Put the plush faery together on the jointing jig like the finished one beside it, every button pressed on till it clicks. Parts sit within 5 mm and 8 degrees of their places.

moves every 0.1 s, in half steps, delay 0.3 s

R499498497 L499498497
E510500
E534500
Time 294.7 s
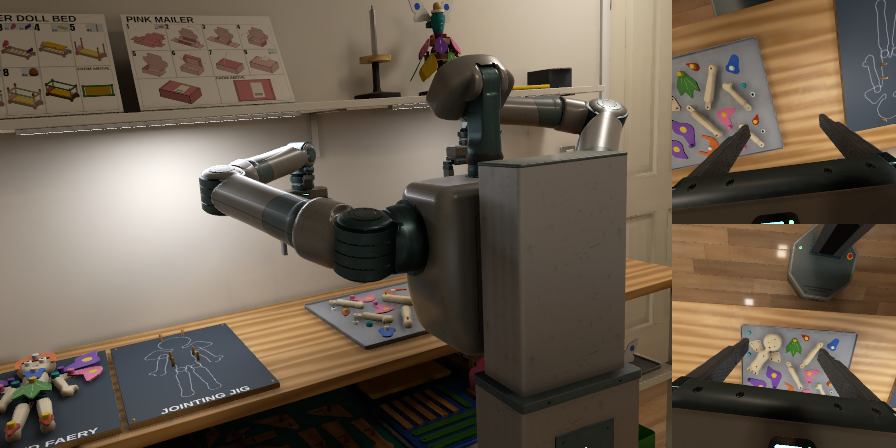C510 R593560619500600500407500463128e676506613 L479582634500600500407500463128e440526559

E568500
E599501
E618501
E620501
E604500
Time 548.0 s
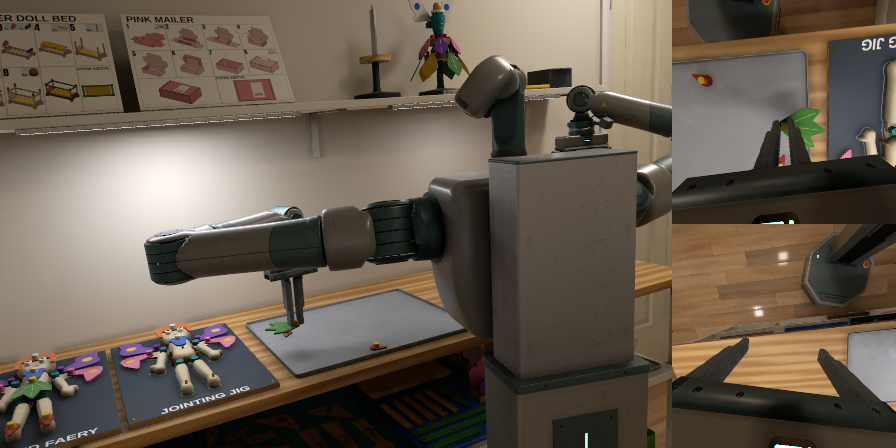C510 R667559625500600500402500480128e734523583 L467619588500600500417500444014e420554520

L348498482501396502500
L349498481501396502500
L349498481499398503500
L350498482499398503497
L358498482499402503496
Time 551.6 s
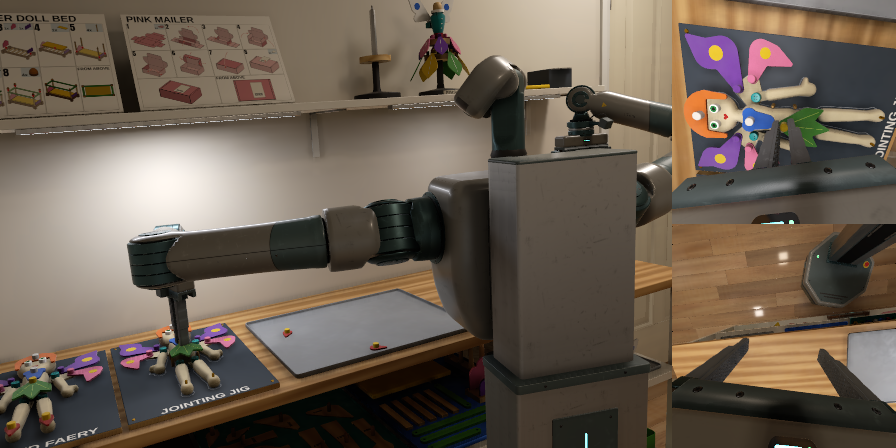C510 R667559625500600500402500480128e734523583 L398625583500600500565500424015e419550501

hold
hold
hold
hold
L502502499500500500490
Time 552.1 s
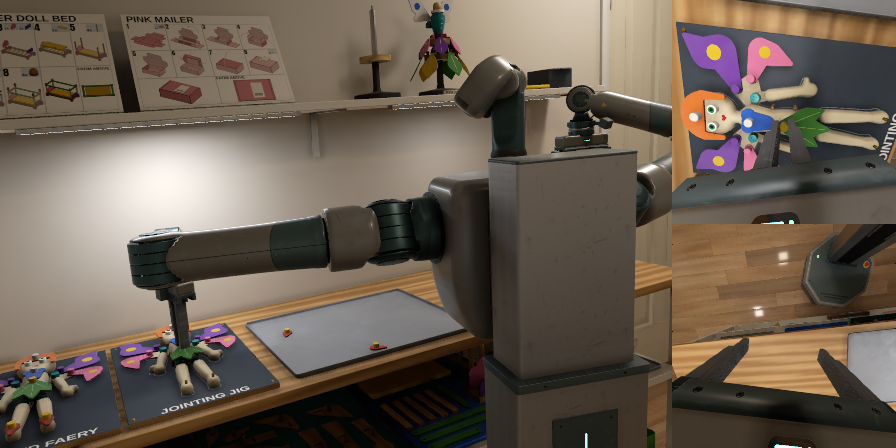C510 R667559625500600500402500480128e734523583 L398626583500600500565500424015e419551500

L502506499
L502512499
L502516499
L502518499
L502522499
hold
L501520497500500500500
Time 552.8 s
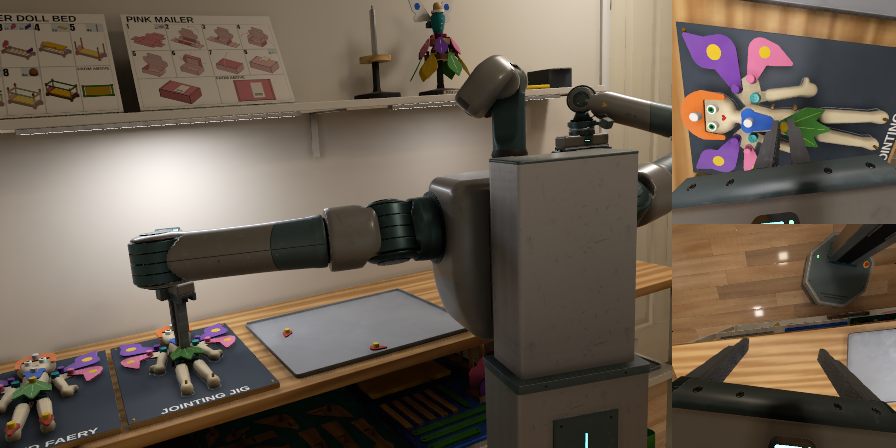C510 R667559624500600500402500480128e734523583 L398626583500600500565500424015e419551501

hold
hold
L501510497
L501500497
L501498497
L501498497500500500510
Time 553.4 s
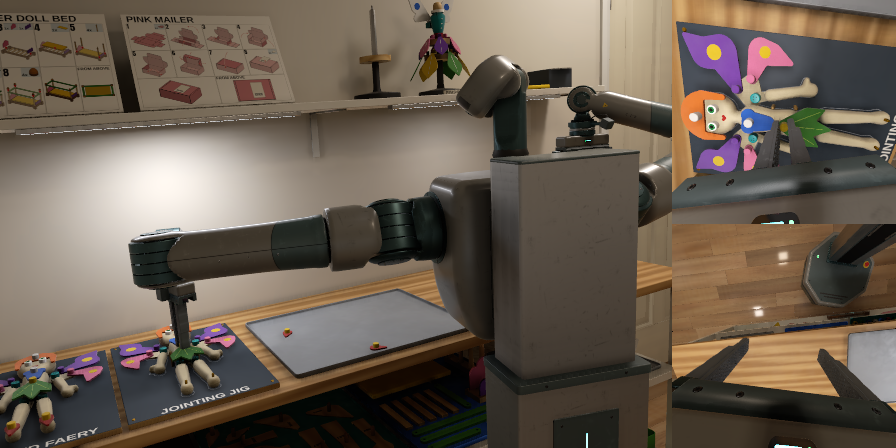C510 R667559624500600500402500480128e734523583 L398627583500600501565501424015e419551501

L501498497498500501508
hold
L502498499500500500500
hold
hold
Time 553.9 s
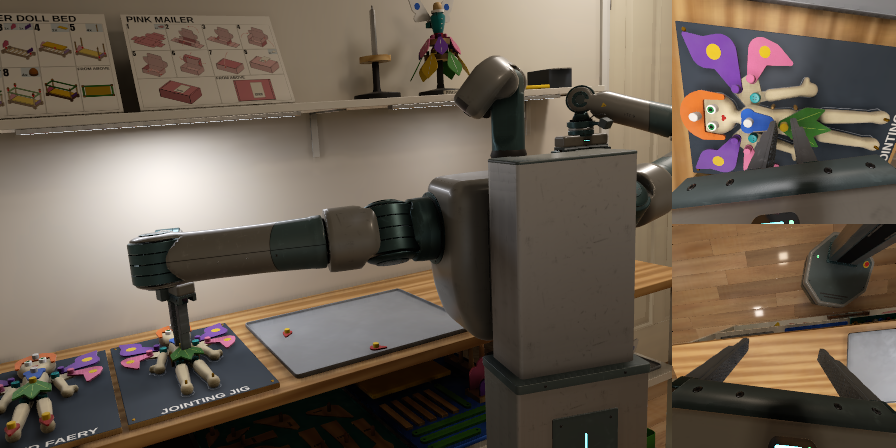C510 R667559625500600500402500480128e734523583 L398627583500600500565500424023e419551500

hold
hold
L502484499
L506470501500502500500
L530462517500512500500
L560466537500526500500
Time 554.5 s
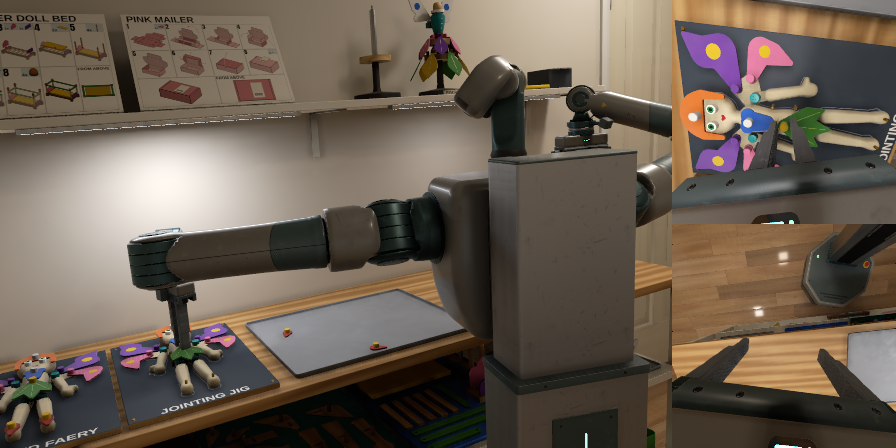C510 R667559625500600500402500480128e734523583 L398627583500600500565500424023e419551500

L594478561500546500500
L617488574500560500503
L630494583500570500500
L633496583500574500500e505522592
L635498584500576500500e509524599
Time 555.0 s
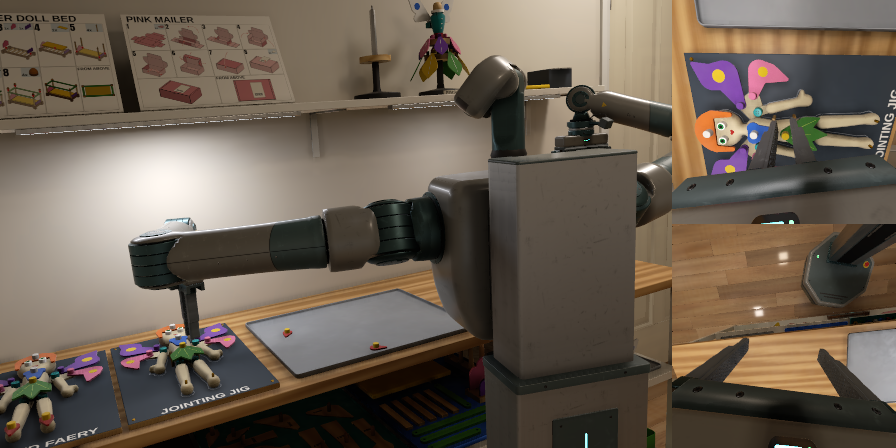C510 R667559624500600500402500480128e734523583 L406621588500600500555500416023e419551504

L635498584500576500500e513520606
L635498584500576500500
L632500583500574500500
L624512577500568500500
L606528565502556499500
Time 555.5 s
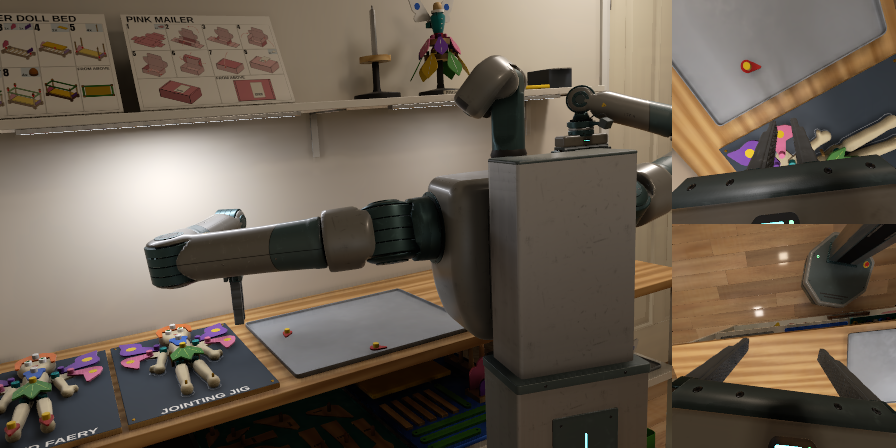C510 R667559625500600500402500480128e734523583 L434621606500600500504500400026e420556522

L570542543502536499500
L535550520
L510538505
hold
hold
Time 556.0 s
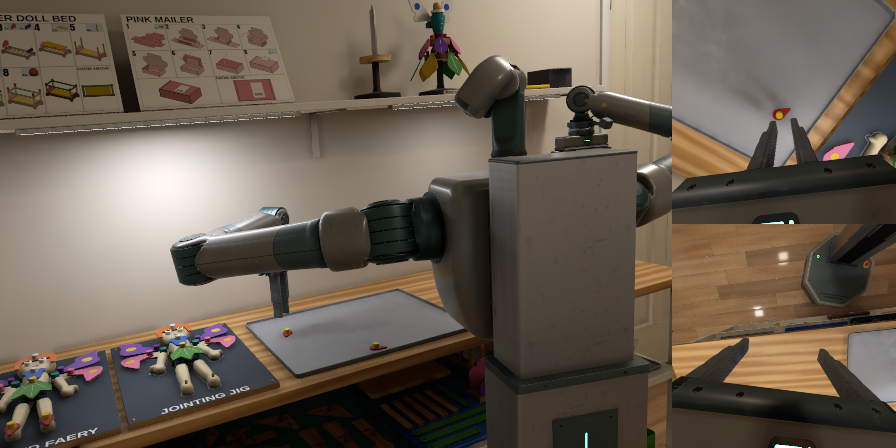C510 R667559625500600500402500480128e734523583 L459624622499600500459500409026e426562543

L501500497500500500500
hold
hold
hold
hold
hold
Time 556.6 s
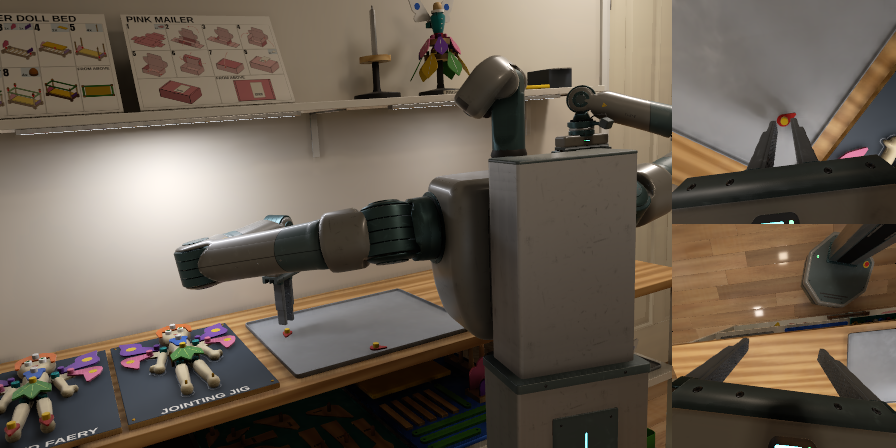C510 R667559625500600500402500480128e734523583 L460630622500600500456500410026e427564544

L499498498
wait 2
L499512498
L499528498
L501540497
L501540497
L501526497
hold
L500502500
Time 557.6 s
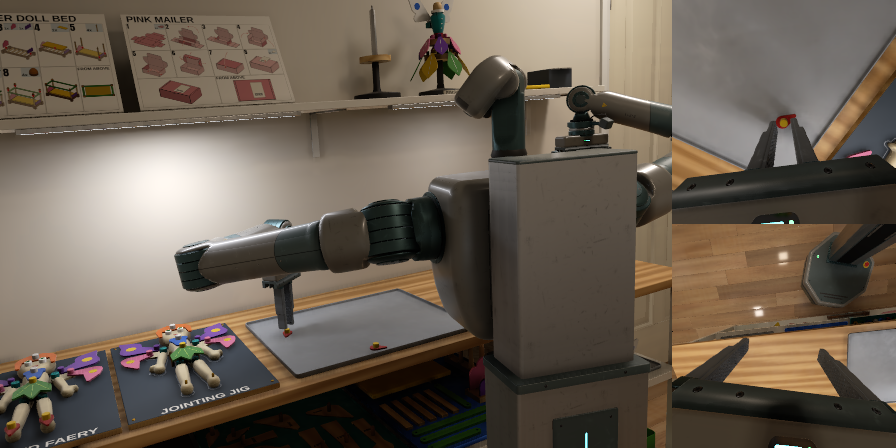C510 R667559625500600500402500480128e734523583 L460633622500600500457500410026e427566544

L500500500500500500497
L500498500500500500496
hold
L501498497500500500497
hold
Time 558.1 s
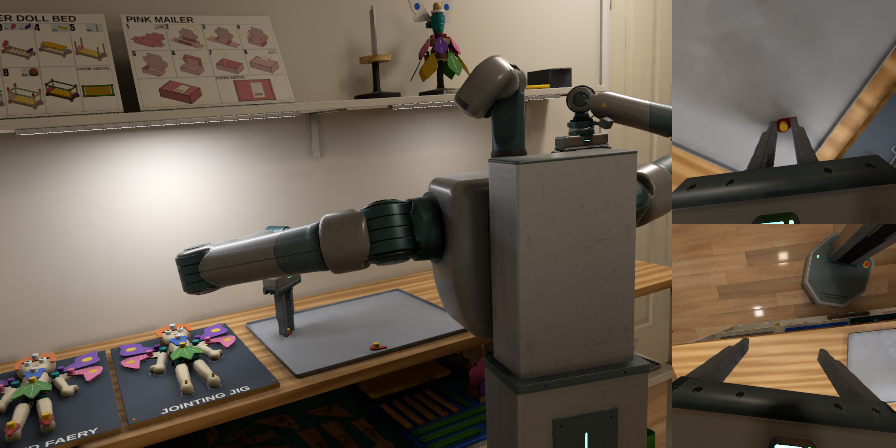C510 R667559625500600500402500480128e734523583 L460637622500600500456500410022e427567544

L501498497500500500497
hold
L499498498500500500497
hold
hold
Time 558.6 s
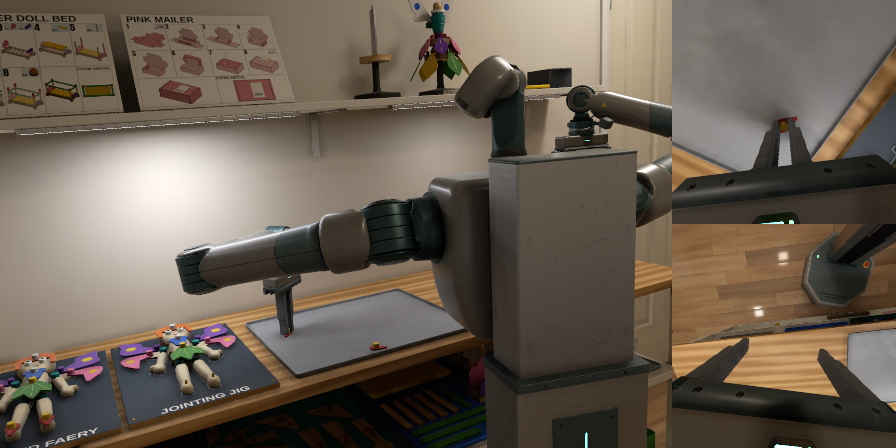C510 R667559625500600500402500480128e734523583 L460637622500600500456500410016e427567544

L502498499500500500496
L502498499500500500509
L502498499500500500497
L499498498500500500496
L499498498500500500509
L499498498502500499497
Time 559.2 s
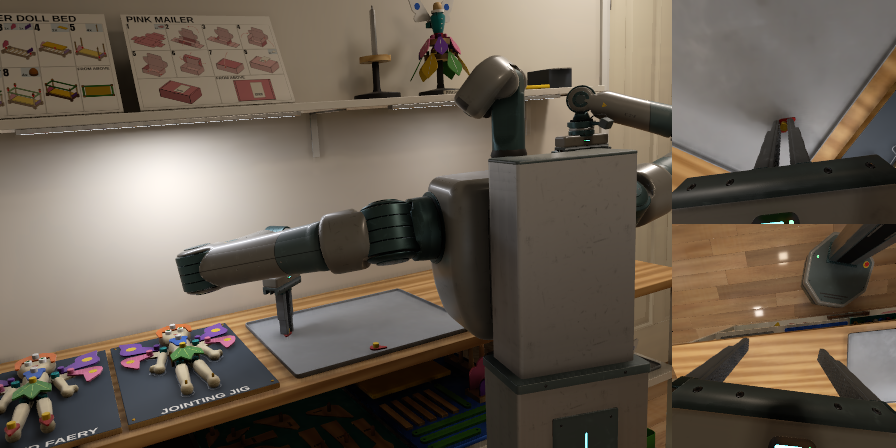C510 R667559625500600500402500480128e734523583 L460637622500600500456500410014e427567544

hold
hold
L502498499500500500496
L502498499500500500509
hold
L501498497500500500497
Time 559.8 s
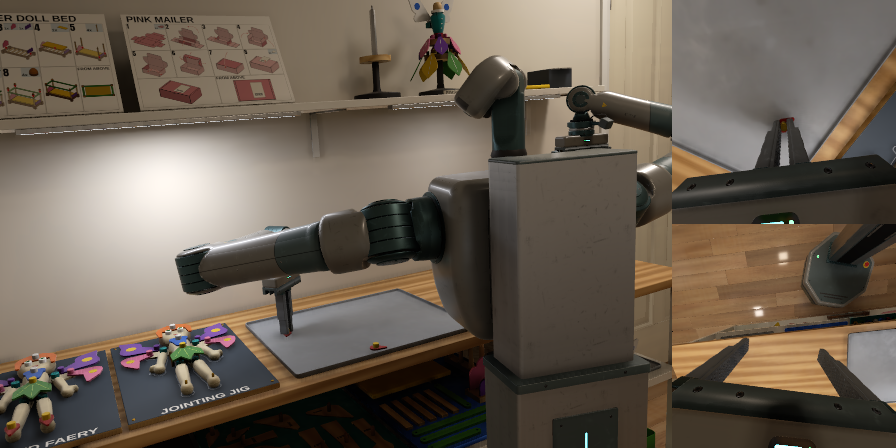C510 R667559625500600500402500480128e734523583 L459637622500600500456500410012e427567543

L501498497500500500509
hold
L499488498
L499468498
L498438494e494472499
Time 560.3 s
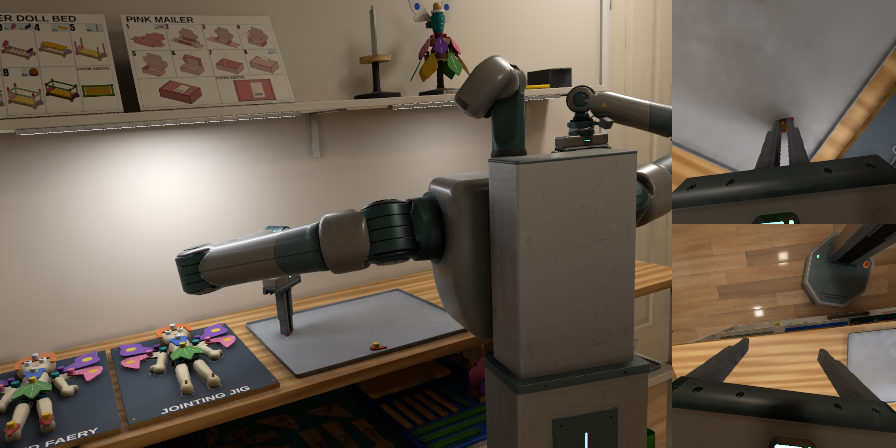C510 R667559625500600500402500480128e734523583 L460637622500600500456500410011e427567543

L492408484e491458494
L476406456500496500500
L454430418500490500500
L436462386500484500500
L424484368497480499500
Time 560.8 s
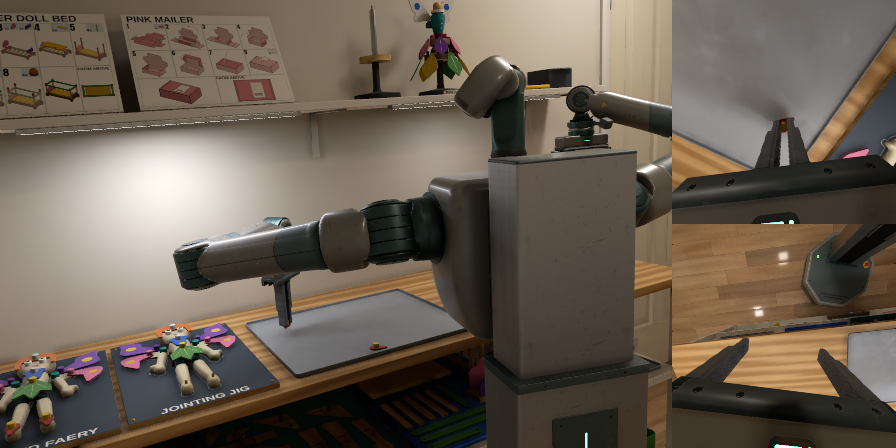C510 R667559625500600500402500480128e734523583 L459629622500600500456500410012e426563543

L423494362497480499500
L423498362497480499500
L423498362500480500500
L423498362500480500500
L423498362500478500500
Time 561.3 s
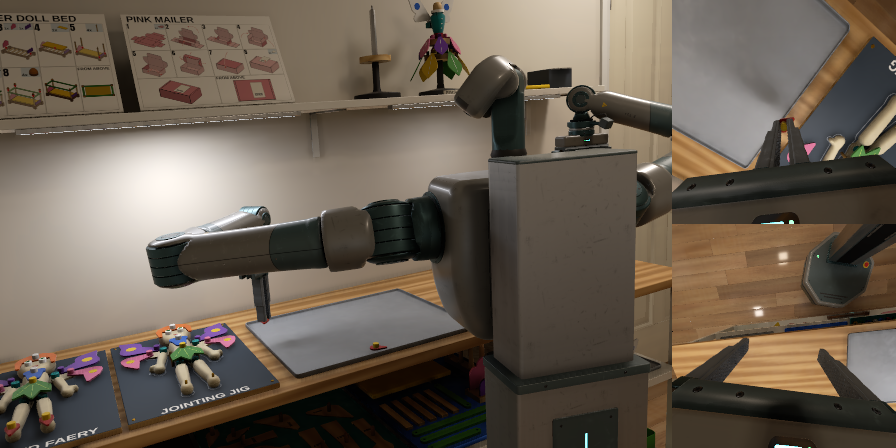C510 R667559624500600500402500480128e734523583 L444619597500600500468500405012e419554512

L423498362500478500500
L423498362500480500500e534450364
L423498362498480501500
L426498367500480500500
L427498373498480501500
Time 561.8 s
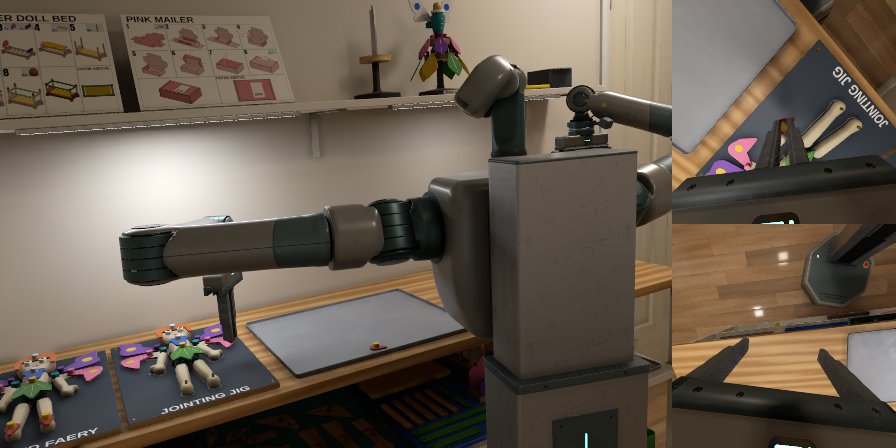C510 R667559624500600500402500480128e734523583 L429620570500600500482500402012e421544486

L438502390498484501500
L453506416498490501500
L469508444500494500500
L485506469
hold
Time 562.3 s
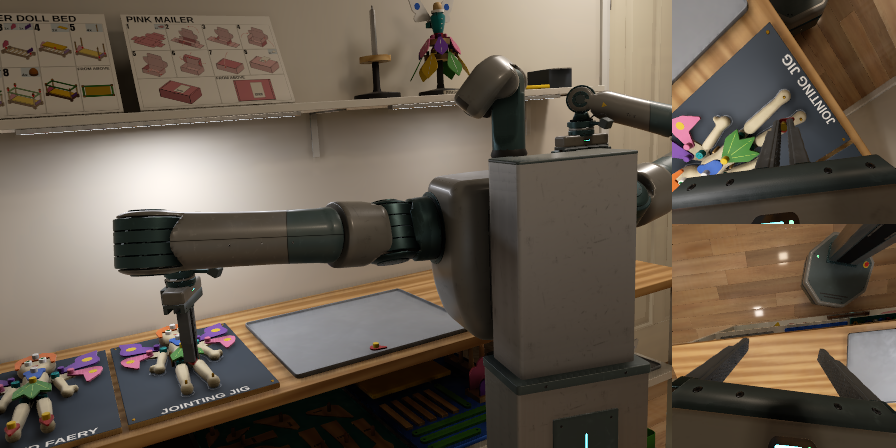C510 R667559624500600500402500480128e734523583 L413620543500600500496500400012e430534462

hold
L502498499
hold
hold
hold
hold
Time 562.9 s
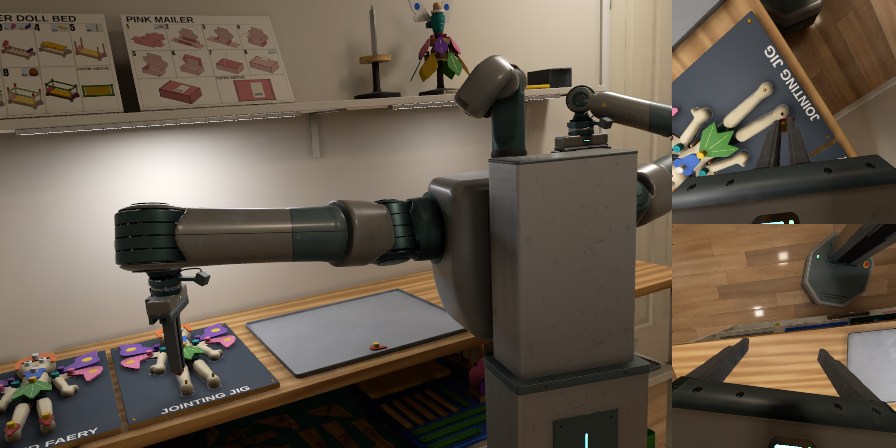C510 R667559625500600500402500480128e734523583 L409621536500600500498500400012e432532457

L503498501
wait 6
L511502498
L518508498
L521512499
L516514499
